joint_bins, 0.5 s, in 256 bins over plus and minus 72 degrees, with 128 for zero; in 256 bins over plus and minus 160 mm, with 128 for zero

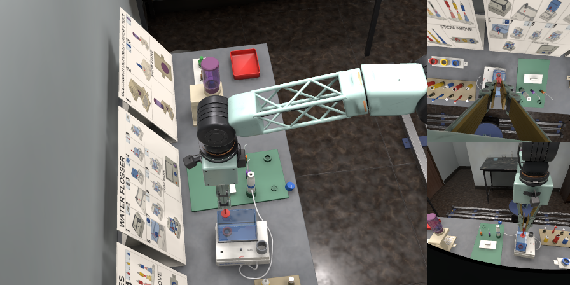R joints 5 67 38 0 76 -1, 1105 -96 250, 0 -1 -100, -6 -100 1, 11. Torso joints 216. Camera 1123 667 1546, 0 -59 -81, -99 9 -6

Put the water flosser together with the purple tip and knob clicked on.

128 132 133 128 119 128 0 128
